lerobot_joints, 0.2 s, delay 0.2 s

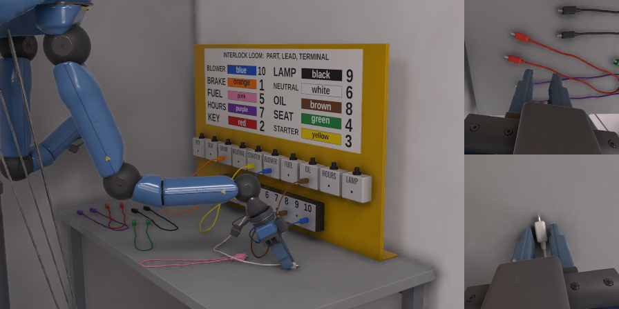R joints 31 13 79 -6 -64 13, 533 -511 18, 35 -31 -88, -67 -74 -1, 24. L joints 19 -12 132 7 -107 -26, 375 290 135, 25 -4 -97, -17 -98 0, 24. Torso joints 774. Base. Camera -450 -1723 596, 55 82 -18, 83 -56 -2
{"right_j1.pos": 31.0, "right_j2.pos": 13.0, "right_j3.pos": 78.7, "right_j4.pos": -5.6, "right_j5.pos": -63.9, "right_j6.pos": 12.5, "right_grip.pos": 25, "left_j1.pos": 19.3, "left_j2.pos": -12.2, "left_j3.pos": 132.0, "left_j4.pos": 7.5, "left_j5.pos": -106.7, "left_j6.pos": -26.4, "left_grip.pos": 26, "t1.pos": 773.9, "forward.pos": 0.0, "left.pos": 0.0, "turn_left.pos": 0.0}

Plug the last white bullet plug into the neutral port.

{"right_j1.pos": 31.0, "right_j2.pos": 13.1, "right_j3.pos": 78.7, "right_j4.pos": -5.6, "right_j5.pos": -64.0, "right_j6.pos": 12.5, "right_grip.pos": 0, "left_j1.pos": 19.3, "left_j2.pos": -12.2, "left_j3.pos": 132.0, "left_j4.pos": 7.5, "left_j5.pos": -106.7, "left_j6.pos": -26.4, "left_grip.pos": 26, "t1.pos": 773.9, "forward.pos": 0.0, "left.pos": -0.1, "turn_left.pos": 0.0}
